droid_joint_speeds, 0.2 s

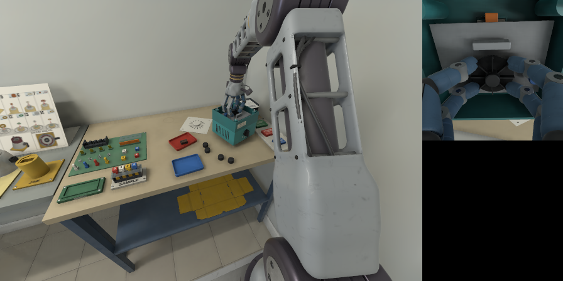R joints 15 37 79 0 64 -125, 933 -167 138, 1 0 -100, -34 94 -1, 34, tips 19 -25 145, 18 25 145, -18 25 145, -18 -25 145. Torso joints 319. Base. Head -19 39. Camera 319 162 503, 74 -26 -63, -33 -94 0

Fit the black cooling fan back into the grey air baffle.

[0.00, 0.06, 0.01, 0.00, -0.07, 0.00, 0.85, 0.000, 0.000, 0.000, 0.000, 0.000, 0.000, 0.000, 0.000, 0.000, 0.000, 0.000, 0.000, -0.002, 0.000, 0.000, 0.00, 0.00, 0.00]
